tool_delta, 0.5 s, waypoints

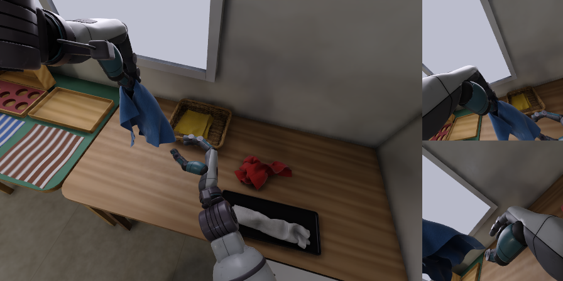R -54 553 363, -81 10 59, 59 1 81, 37, tips 21 29 153, 30 87 154, 6 87 154. L -153 297 365, 14 97 21, -5 22 -98, 0, tips 21 -47 154, 29 -64 155, 6 -61 154. Base. Camera 777, 6 81 58, 100 -7 0

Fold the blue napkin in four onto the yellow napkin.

R506500545500500500501t500500500m500500500 L500500500500500500501t502482494i500513495m500504498 B500500500
